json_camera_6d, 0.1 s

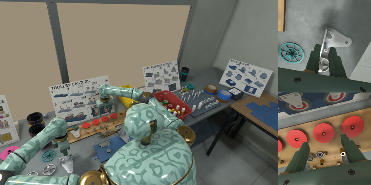R -249 150 1212, -10 81 58, 84 -24 49, 63. L -410 329 912, -11 81 57, 57 52 -63, 18. Base. Camera 926, 10 -81 -58
{"right": {"position": [-0.249, 0.150, 1.212], "rotation": [-0.536, -0.539, 0.649, 0.838, -0.245, 0.488], "gripper": 0.063}, "left": {"position": [-0.410, 0.329, 0.912], "rotation": [0.812, -0.263, 0.521, 0.574, 0.522, -0.631], "gripper": 0.018}, "base": [0.000, 0.000, 0.000]}

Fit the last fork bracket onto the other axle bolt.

{"right": {"position": [-0.249, 0.150, 1.212], "rotation": [-0.536, -0.539, 0.649, 0.838, -0.245, 0.489], "gripper": 0.063}, "left": {"position": [-0.411, 0.332, 0.915], "rotation": [0.812, -0.263, 0.521, 0.574, 0.521, -0.631], "gripper": 0.018}, "base": [0.000, 0.000, 0.000]}
